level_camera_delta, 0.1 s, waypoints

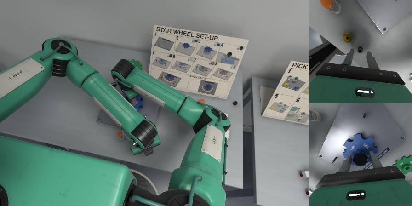R -111 756 431, 1 100 1, -59 0 81, 57. L -32 784 198, 0 100 1, 92 0 39, 42. Base. Camera 825, 1 88 47, 100 -1 0

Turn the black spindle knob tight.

R500500500499417500500 L501500500 B500500500
